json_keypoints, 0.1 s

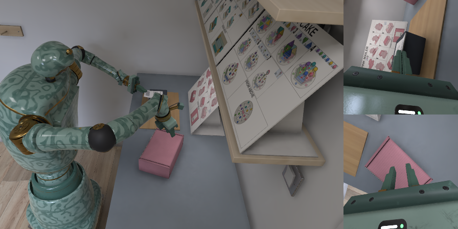R 629 -49 177, 28 20 -94, 60 -80 1, 26. L 473 413 88, 80 -58 -13, -17 -1 -98, 0. Base. Camera 584 -935 993, 4 78 -62, 100 0 6
{"right": {"points": [595.6, -73.1, 289.8, 615.5, -30.6, 177.0, 643.0, -67.0, 177.4]}, "left": {"points": [377.0, 482.4, 103.5, 471.6, 412.6, 77.8, 475.1, 412.9, 97.6]}, "base": [0.0, 0.0, 0.000]}

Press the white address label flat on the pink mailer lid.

{"right": {"points": [591.4, -70.9, 290.1, 611.4, -28.4, 177.4, 638.9, -64.9, 177.7]}, "left": {"points": [378.6, 482.5, 117.1, 473.5, 413.0, 91.3, 477.0, 413.3, 110.9]}}
